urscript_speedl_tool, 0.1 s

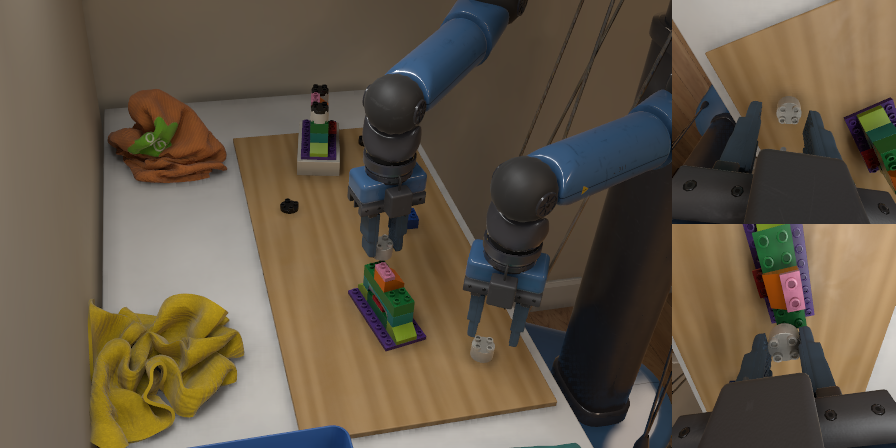R 91 714 894, 0 100 1, -93 1 -37, 30. L 233 743 755, 0 100 1, -95 0 30, 43. Base. Camera 825, 2 61 79, 100 -4 0

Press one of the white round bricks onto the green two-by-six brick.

speedl(in_tool([0.013, 0.016, 0.019, 0.00, 0.00, 0.00]), a=5) # right
rq_move(254) # right
speedl(in_tool([0.000, 0.000, 0.000, 0.00, 0.00, 0.00]), a=5) # left
rq_move(138) # left
set_base([0.000, 0.000, 0.00])
